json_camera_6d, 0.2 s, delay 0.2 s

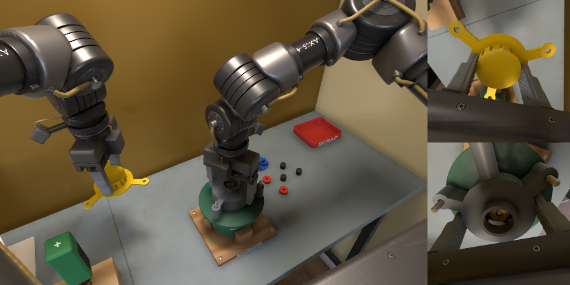R 40 109 633, 4 76 64, 85 31 -42, 87. L -212 72 568, 4 76 65, 3 -65 76, 55. Camera 1432, -4 -76 -65
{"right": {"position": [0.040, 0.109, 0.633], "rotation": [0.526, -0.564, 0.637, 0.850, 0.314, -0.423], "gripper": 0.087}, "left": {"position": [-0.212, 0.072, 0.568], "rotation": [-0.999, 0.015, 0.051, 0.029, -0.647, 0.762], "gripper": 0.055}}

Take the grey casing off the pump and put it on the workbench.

{"right": {"position": [0.037, 0.062, 0.593], "rotation": [0.526, -0.564, 0.637, 0.850, 0.316, -0.422], "gripper": 0.077}, "left": {"position": [-0.212, 0.072, 0.567], "rotation": [-0.999, 0.015, 0.049, 0.028, -0.648, 0.761], "gripper": 0.045}}
